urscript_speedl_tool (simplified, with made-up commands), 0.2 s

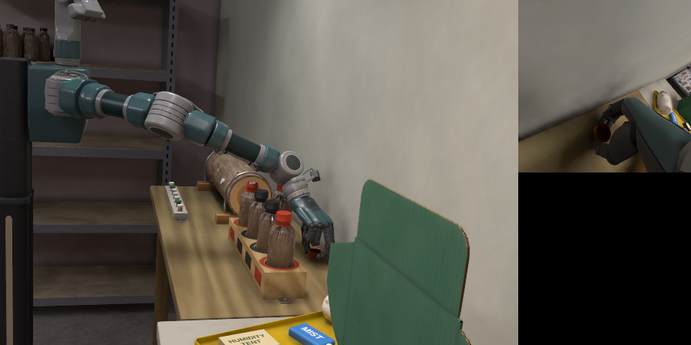R 176 466 1376, 0 100 0, 73 0 -68, 27, tips 15 25 124, 24 67 125, 6 67 125, -9 40 60, -21 39 55. Base. Camera 489, 1 20 98, 100 -7 0

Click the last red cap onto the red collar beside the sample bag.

speedl(in_tool([-0.007, -0.006, -0.139, 0.00, 0.00, -0.04]), a=5)
rq_move(223)
set_thumb([0.000, 0.000, 0.000])
set_index([0.000, 0.000, 0.000])
set_middle([0.000, 0.000, 0.000])
set_ring([0.001, 0.004, -0.013])
set_little([-0.002, 0.006, -0.006])
set_base([0.000, 0.000, 0.00])
